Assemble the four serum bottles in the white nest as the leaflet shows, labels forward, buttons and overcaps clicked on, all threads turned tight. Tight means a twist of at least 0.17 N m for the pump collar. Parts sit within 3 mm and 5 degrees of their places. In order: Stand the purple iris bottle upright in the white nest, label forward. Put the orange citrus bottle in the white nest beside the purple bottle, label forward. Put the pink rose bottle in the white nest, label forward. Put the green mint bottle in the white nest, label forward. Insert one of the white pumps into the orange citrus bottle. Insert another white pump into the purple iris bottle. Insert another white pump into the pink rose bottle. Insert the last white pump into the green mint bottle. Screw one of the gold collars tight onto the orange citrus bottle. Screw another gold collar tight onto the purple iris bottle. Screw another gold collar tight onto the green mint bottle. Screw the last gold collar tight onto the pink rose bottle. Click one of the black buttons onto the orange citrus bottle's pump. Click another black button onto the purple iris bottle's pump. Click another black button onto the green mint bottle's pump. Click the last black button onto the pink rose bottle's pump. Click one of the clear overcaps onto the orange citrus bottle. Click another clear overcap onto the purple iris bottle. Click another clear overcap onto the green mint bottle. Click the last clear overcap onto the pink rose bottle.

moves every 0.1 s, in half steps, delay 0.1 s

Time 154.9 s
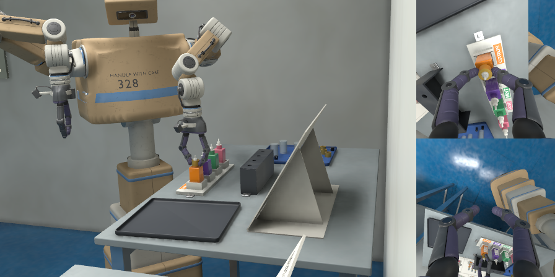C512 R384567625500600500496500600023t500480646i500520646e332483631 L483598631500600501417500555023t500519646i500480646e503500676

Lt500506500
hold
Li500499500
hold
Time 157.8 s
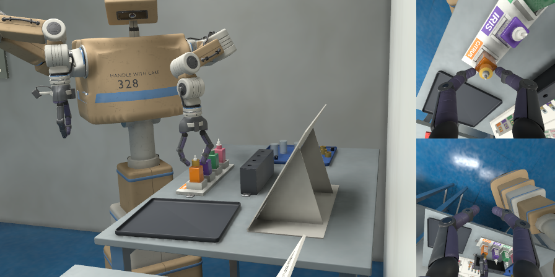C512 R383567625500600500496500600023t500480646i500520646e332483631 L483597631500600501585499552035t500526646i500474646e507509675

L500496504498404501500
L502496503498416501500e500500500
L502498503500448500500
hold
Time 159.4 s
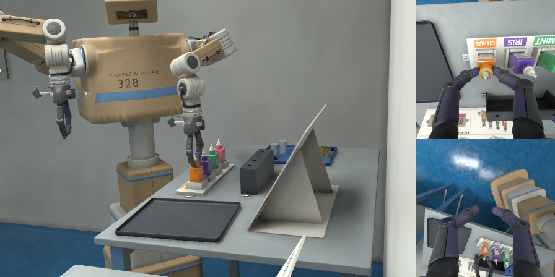C512 R383567625500600500496500600023t500480646i500520646e332483631 L483597631500600500533500594022t500520646i500482646e507508675

hold
Lt500487495i500518493
hold
hold
L500496504500534500500
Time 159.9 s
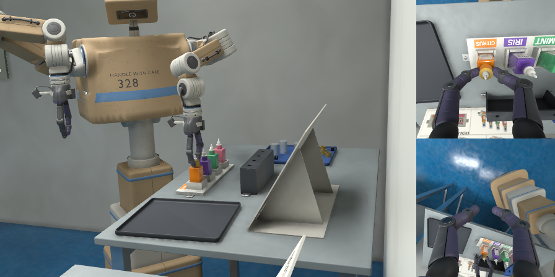C512 R383567625500600500496500600023t500480646i500520646e332483631 L483597631500600500533500594019t500519645i500483646e507509675

L500496504500570500500
L500498504500596500500
L500498504500606500500e488474503
L500496504498614501500
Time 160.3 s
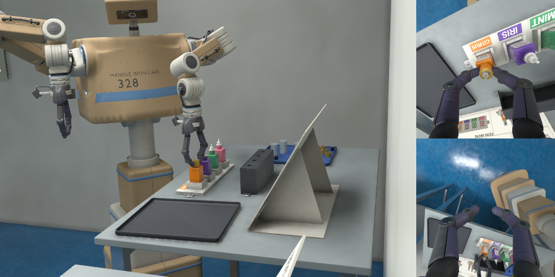C512 R383567625500600500496500600023t500480646i500520646e332483631 L483597631500600501569499573019t500519645i500483646e506507676

L501498506500614500500e494488501
L503498505500614500500
L502498503500616500500e496496500
L502498503500614500500e497502499
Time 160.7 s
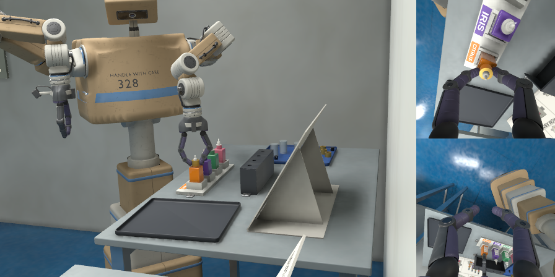C512 R384567625500600500496500600023t500480646i500520646e332483631 L483597631500600500599500489019t500519645i500483646e505502676

L500498504500614500500e500502500
L502498503500612500500e500502500
L502496503500614500500e500502500
L502496503500616500500e497502499
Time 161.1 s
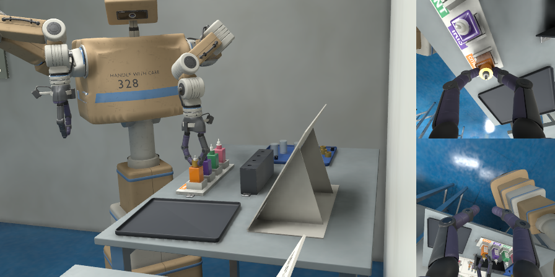C512 R383567625500600500496500600023t500480646i500520646e332483631 L483598631500600500567500426019t500519645i500483646e505502676

L502498503500614500500e497502499
L502498503499616498500e497502499
L502498503500612500500e497502499
L502498503500614500500e497502499
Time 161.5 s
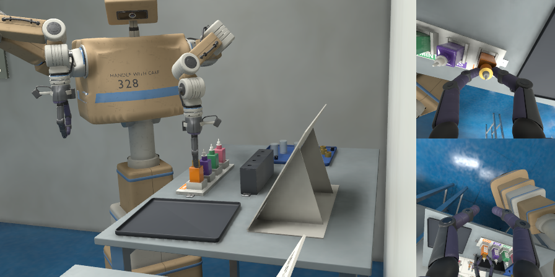C512 R383567625500600500496500600023t500480646i500520646e332483631 L483598631500600500491500400019t500519645i500483646e505502676

L502498503500614500500e499508498
L502498503500616500500
L501498502500612500500e497502499
L501496502500600500500e499508498
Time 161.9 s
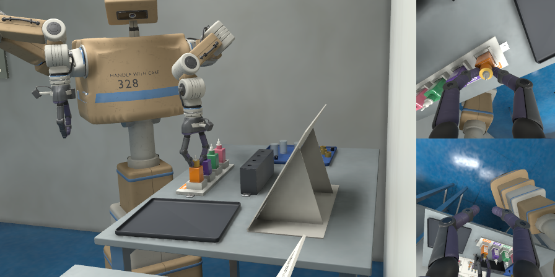C512 R384567625500600500496500600023t500480646i500520646e332483631 L483598631500600500414500448019t500519645i500483646e505502676

L502498503500586500500
L502498503500552500500
hold
hold
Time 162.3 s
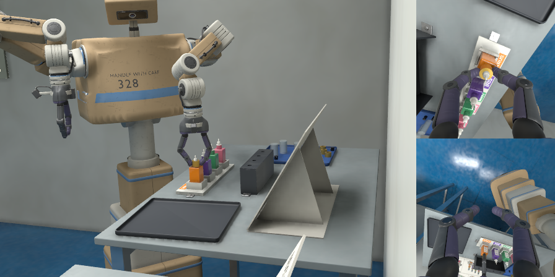C512 R383567625500600500496500600023t500480646i500520646e332483631 L483598631500600501400500496019t500519645i500483646e505502676

hold
Lt500478491i500530485
L500496504498506501500t500467482i500544471
L500496504498532501500t500465479i500546466e499506498
L502496503500554500500t500465479i500547466e496508498
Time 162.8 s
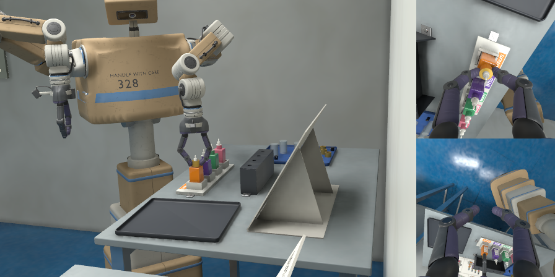C512 R383567625500600500496500600023t500480646i500520646e332483631 L483598631500600500400500500017t500518645i500484646e506502676

L502496503500542500500
L502496503500520500500
L502496503
hold
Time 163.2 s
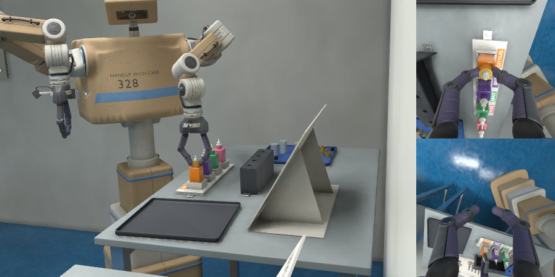C512 R383567625500600500496500600023t500480646i500520646e332483631 L483598631500600500403500524017t500517645i500484646e505502676

L502496503500502500500
L502496503500512500500
L502496503500522500500
L500496504500520500500
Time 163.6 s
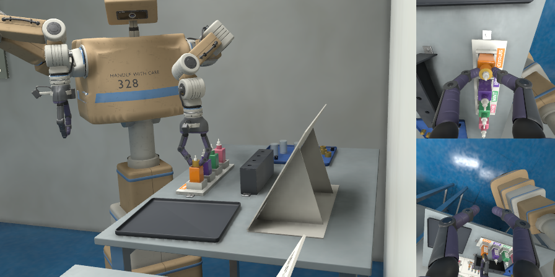C512 R383567625500600500496500600023t500480646i500520646e332483631 L483598631500600501405500530017t500517645i500484646e505502676

hold
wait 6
Lt500481492i500528487
Lt500501500i500501500
Lt500502500i500498500
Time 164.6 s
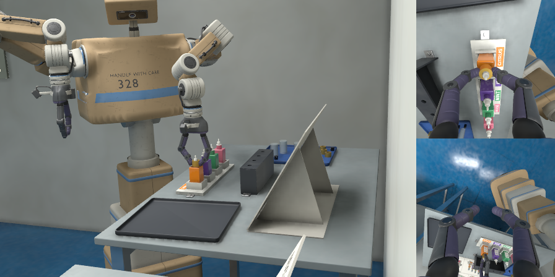C512 R383567625500600500496500600023t500480646i500520646e332483631 L483598631500600501406500534018t500518645i500483646e505501676

L499496503t500504500i500496500
Lt500506500i500493500
Lt500507500i500492500
Lt500504500i500495500
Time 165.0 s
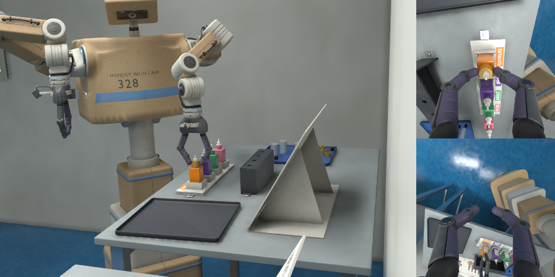C512 R383567625500600500496500600023t500480646i500520646e332483631 L483598631500600501406500534031t500525645i500477646e504501676

hold
hold
hold
L502484503498498501500
L502462503
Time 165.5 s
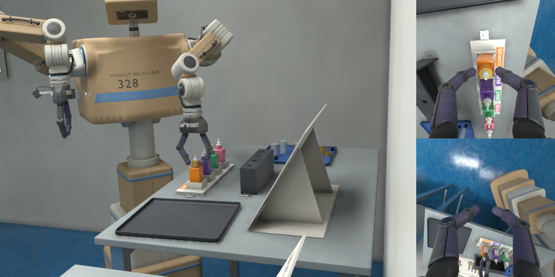C512 R383567625500600500496500600023t500480646i500520646e332483631 L483597631500600501406500534035t500526645i500474646e504501676

L516444516500480500500
L542438536500452500500
L568448553500428500500
L590464568500410500500
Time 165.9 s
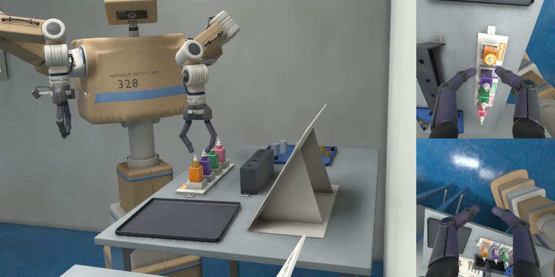C512 R383567625500600500496500600023t500480646i500520646e332483631 L490585637500600499400500504035t500526645i500474646e516493682

L600482576503402501500
L601492578503402501500
L601498578502402499500
L602504580502398499500
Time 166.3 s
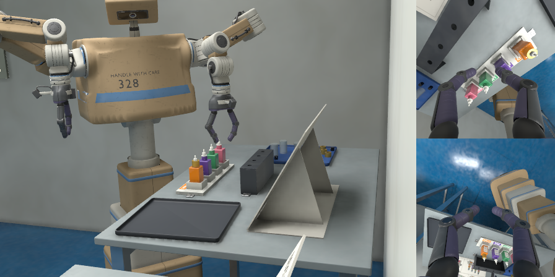C512 R384567625500600500496500600023t500480646i500520646e332483631 L509583650500600500417499445035t500526645i500474646e534493691

L601508578500400500500e576506579
L601510578502402499500e563500581
L598510577502402499500
L598512577500402500500
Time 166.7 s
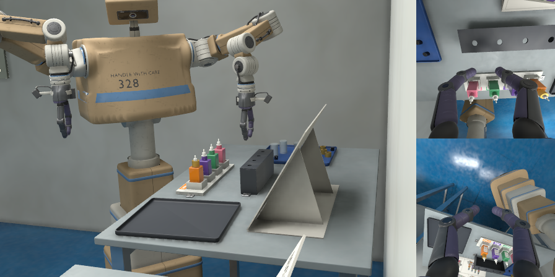C512 R384567626500600500496500600023t500480646i500520646e332484632 L530585667500600500475500403035t500526645i500474646e551494709

L601514578500400500500
L601516578502400499500
L600518576502400499500
L598518577502402499500e520528579
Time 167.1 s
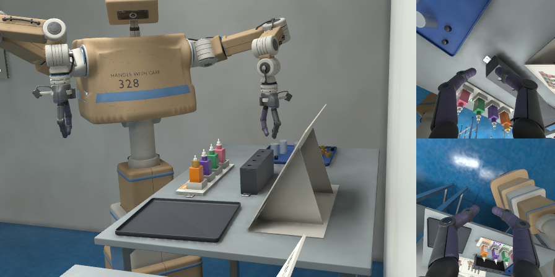C512 R384567626500600500496500600023t500480646i500520646e332484632 L552589683500600500546500411035t500526645i500474646e562500729

L597518576502402499500e514522575
L600520576501400497500
L600522576501400497500
L597522576501402497500
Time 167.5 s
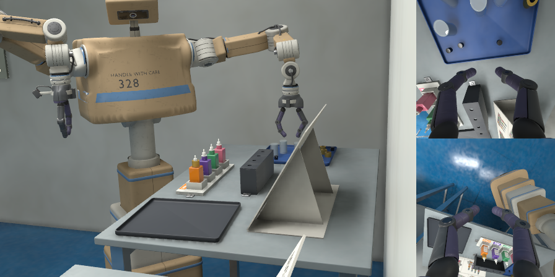C512 R384567626500600500496500600023t500480646i500520646e332484631 L572594699499600500593500464035t500526645i500474646e566506747

L597524576501400497500
L597526576501400497500
L592524571501406497500
L589526566501410497500
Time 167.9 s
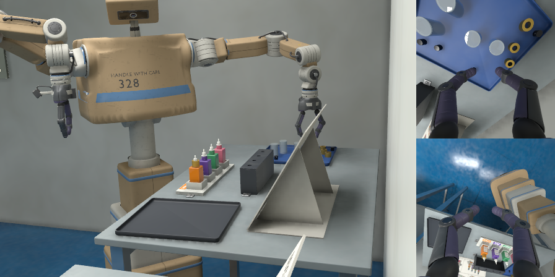C512 R384567626500600500496500600023t500480646i500520646e332484631 L593600715499600500593501536035t500526645i500474646e566512756

L573524555501426497500
L552520537501448497500
L527512519501470497500
hold
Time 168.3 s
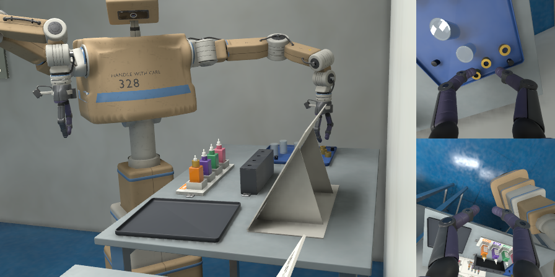C512 R384567626500600500496500600023t500480646i500520646e332484631 L608605725499600501565500576035t500526645i500474646e566516753

L500498500499498498500
L497496499
hold
L495502499
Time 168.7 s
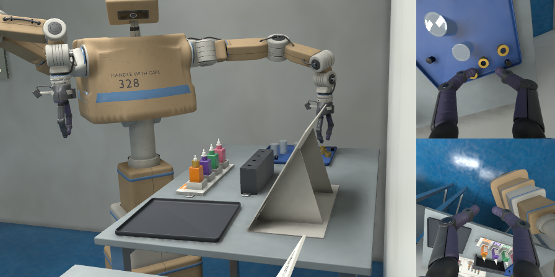C512 R384567626500600500496500600023t500480646i500520646e332484631 L608606725500600500564500577035t500526645i500474646e566516753

L492514498
L492528498
L492538498
L495540499
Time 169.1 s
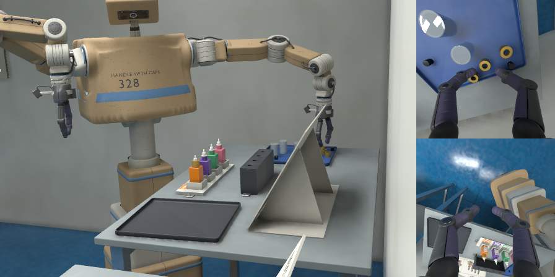C512 R384567626500600500496500600023t500480646i500520646e332484631 L607610725500600500564500577035t500526645i500474646e566517752

L497536502
L497524502
L498508501
hold
